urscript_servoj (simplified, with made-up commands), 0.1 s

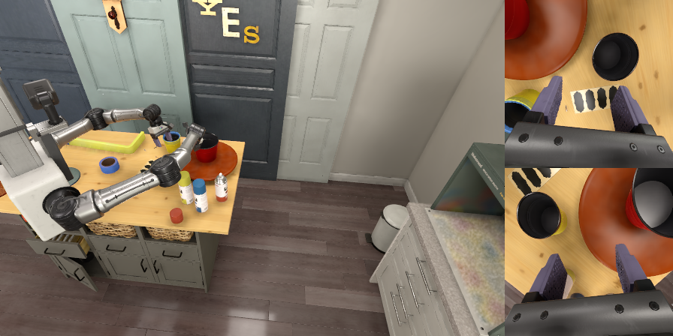R joints 100 20 -106 60 -52 69 -58, 674 -82 240, 0 46 -89, 100 0 0, 66. L joints 84 25 -74 82 -89 87 -26, 607 72 239, 4 -30 -95, -99 -15 0, 66. Torso joints 424. Base. Camera 12 -1195 1250, 53 52 -67, 71 -70 3
right: servoj([1.7524, 0.3485, -1.8562, 1.0422, -0.9059, 1.1971, -1.0142])
right: rq_move(76)
left: servoj([1.4733, 0.4420, -1.2919, 1.4248, -1.5577, 1.5205, -0.4507])
left: rq_move(77)
set_torso([0.424])
set_base([0.000, 0.000, 0.0000])

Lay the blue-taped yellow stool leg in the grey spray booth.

right: servoj([1.7533, 0.3512, -1.8571, 1.0481, -0.9074, 1.1939, -1.0116])
left: servoj([1.4728, 0.4417, -1.2918, 1.4258, -1.5573, 1.5204, -0.4492])
set_base([-0.035, 0.042, 0.1195])
